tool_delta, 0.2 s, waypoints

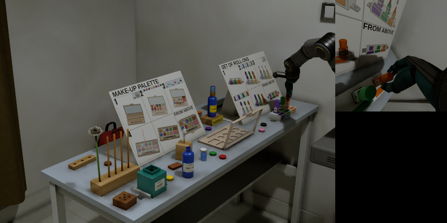R 599 650 2016, 0 100 -2, 33 1 94, 29, tips 12 18 105, 18 60 106, 3 60 105. Base. Camera 739, 0 34 94, 100 0 0

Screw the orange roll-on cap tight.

R500500500499501444500t500500500m500500500 B500500500
